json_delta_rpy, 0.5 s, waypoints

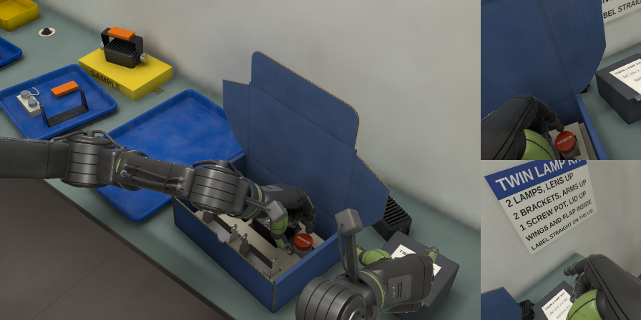R 645 -174 200, 43 72 -55, 86 -50 2, 72, tips 15 -12 123, 15 106 124, 6 43 74, -10 40 66, -21 39 59. L 598 -3 72, 24 -25 -94, -91 -38 -13, 23, tips 15 -20 124, 15 -74 126, 6 -43 73, -10 -40 65, -21 -39 59. Base. Camera 185 -591 913, 33 65 -68, 89 -45 1

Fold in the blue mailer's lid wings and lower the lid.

{"right": {"position": {"x": -0.1, "y": -0.4, "z": -0.1}, "thumb": {"thumb_x": 0.0, "thumb_y": -0.2, "thumb_z": -0.1}, "index": {"index_x": 0.2, "index_y": -0.5, "index_z": -0.3}, "middle": {"middle_x": 0.0, "middle_y": 0.0, "middle_z": 0.1}, "ring": {"ring_x": -0.1, "ring_y": 0.2, "ring_z": -0.6}, "little": {"little_x": 0.8, "little_y": 0.1, "little_z": -0.4}}, "left": {"position": {"x": -51.9, "y": 7.1, "z": 55.3}, "rotation": {"roll": -3.1, "pitch": -1.9, "yaw": 1.5}, "grip": 0.25, "thumb": {"thumb_x": 0.1, "thumb_y": 0.1, "thumb_z": 0.0}, "index": {"index_x": 0.0, "index_y": 0.7, "index_z": 0.0}, "middle": {"middle_x": 0.0, "middle_y": 0.0, "middle_z": 0.2}, "ring": {"ring_x": 0.0, "ring_y": -0.7, "ring_z": 0.7}, "little": {"little_x": 0.4, "little_y": -0.2, "little_z": 0.4}}, "base": {"forward": -0.1, "left": 0.1, "turn_left": 0.0}}
